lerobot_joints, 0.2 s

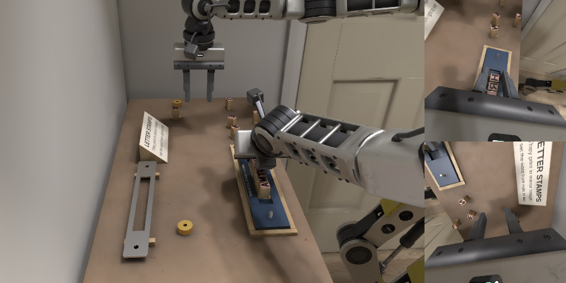R joints 80 4 -70 38 -111 94 -70, 600 -85 102, 0 0 -100, 98 20 0, 40. L joints 73 45 -97 99 -77 32 -39, 458 48 39, 15 -71 -69, -98 -21 0, 28. Torso joints 386. Base. Camera 473 725 468, 10 -85 -51, -99 -13 2
{"right_j1.pos": 80.4, "right_j2.pos": 3.5, "right_j3.pos": -69.8, "right_j4.pos": 37.9, "right_j5.pos": -111.3, "right_j6.pos": 93.9, "right_j7.pos": -69.7, "right_grip.pos": 37, "left_j1.pos": 72.6, "left_j2.pos": 44.7, "left_j3.pos": -97.2, "left_j4.pos": 99.4, "left_j5.pos": -77.5, "left_j6.pos": 31.6, "left_j7.pos": -38.8, "left_grip.pos": 26, "t1.pos": 386.4, "forward.pos": 0.0, "left.pos": 0.0, "turn_left.pos": 0.0}

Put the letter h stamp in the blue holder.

{"right_j1.pos": 80.4, "right_j2.pos": 3.6, "right_j3.pos": -69.8, "right_j4.pos": 38.0, "right_j5.pos": -111.3, "right_j6.pos": 93.9, "right_j7.pos": -69.7, "right_grip.pos": 37, "left_j1.pos": 73.1, "left_j2.pos": 44.9, "left_j3.pos": -97.1, "left_j4.pos": 99.8, "left_j5.pos": -77.5, "left_j6.pos": 31.9, "left_j7.pos": -38.3, "left_grip.pos": 26, "t1.pos": 386.4, "forward.pos": 0.2, "left.pos": 0.0, "turn_left.pos": 0.0}
